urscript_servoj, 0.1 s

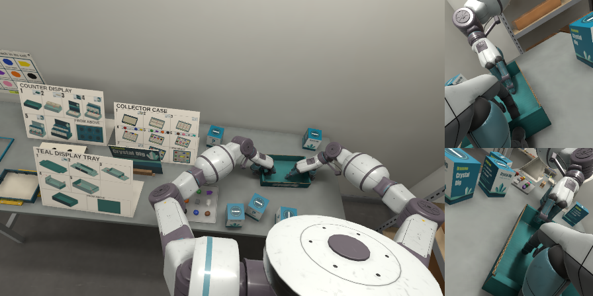R joints 69 47 -83 73 114 -60 -82, 665 -262 19, -2 0 -100, -5 100 0, 83, tips 21 -14 152, 22 126 154, 9 54 94. L joints 55 23 -60 78 84 -60 -51, 657 -60 29, -4 -12 -99, -7 99 -11, 3, tips 26 -41 133, 29 -74 134, 9 -55 82. Torso joints 559. Base. Camera -90 224 1269, 58 -4 -81, 6 -99 9
servoj([1.2033, 0.8208, -1.4453, 1.2785, 1.9861, -1.0513, -1.4286]) # right
rq_move(77) # right
set_thumb([0.021, -0.014, 0.152]) # right
set_index([0.022, 0.126, 0.154]) # right
set_middle([0.009, 0.054, 0.094]) # right
servoj([0.9529, 0.4000, -1.0527, 1.3537, 1.4577, -1.0434, -0.8844]) # left
rq_move(248) # left
set_thumb([0.026, -0.041, 0.133]) # left
set_index([0.029, -0.074, 0.134]) # left
set_middle([0.009, -0.055, 0.082]) # left
set_torso([0.559])
set_base([0.000, 0.000, 0.0000])

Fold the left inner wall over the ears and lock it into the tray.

servoj([1.2268, 0.8038, -1.4951, 1.2828, 1.8996, -1.0345, -1.3618]) # right
rq_move(109) # right
set_index([0.023, 0.112, 0.157]) # right
set_middle([0.009, 0.054, 0.093]) # right
servoj([0.9345, 0.3997, -1.0172, 1.3357, 1.5171, -1.0366, -0.9564]) # left
rq_move(255) # left
set_thumb([0.027, -0.060, 0.123]) # left
set_index([0.030, -0.060, 0.127]) # left
set_middle([0.009, -0.056, 0.079]) # left
set_torso([0.557])
set_base([0.000, 0.000, -0.0003])
